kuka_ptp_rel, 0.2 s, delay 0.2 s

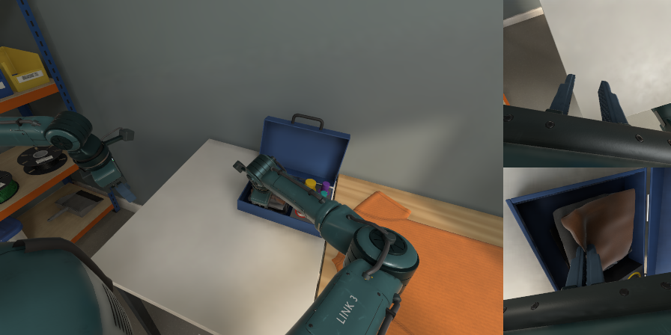R joints 81 29 -93 86 56 -68 -25, 605 -120 49, 49 0 -87, 87 -1 49, 2. L joints 93 63 -89 131 84 -80 37, 387 200 137, 23 -13 -97, -51 -86 -1, 35. Torso joints 363. Base. Camera 78 -235 605, 73 24 -64, 35 -93 5

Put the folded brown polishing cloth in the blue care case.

R: PTP_REL {A1 -0.19, A2 -0.20, A3 -0.12, A4 -0.28, A5 0.32, A6 -0.31, A7 -0.22}
R: GRIP(1.0)
